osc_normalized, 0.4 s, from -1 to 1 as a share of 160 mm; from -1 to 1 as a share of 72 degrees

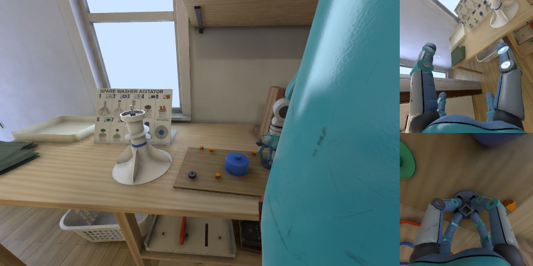R 129 -600 29, 0 0 -100, 21 -98 0, 27, tips 0 -21 123, 20 0 123, 0 20 123, -21 0 123. L 382 254 457, 70 -53 -48, -66 -73 -15, 126, tips 0 73 123, 73 0 123, 0 -73 123, -73 0 123. Base. Head -57 26. Camera 126 -77 367, 50 -75 -43, -83 -55 0

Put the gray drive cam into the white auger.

[0.000, -0.001, -0.011, 0.000, 0.000, 0.000, 0.70, 0.000, 0.041, 0.000, -0.037, 0.000, 0.000, 0.000, -0.036, -0.001, 0.037, 0.000, 0.000, 0.000, 0.000, 0.000, 0.000, 0.000, 0.000, -1.00, 0.000, 0.000, 0.000, 0.000, 0.000, 0.000, 0.000, 0.000, 0.000, 0.000, 0.000, 0.000, 0.000, 0.000, 0.000, 0.000, 0.000]
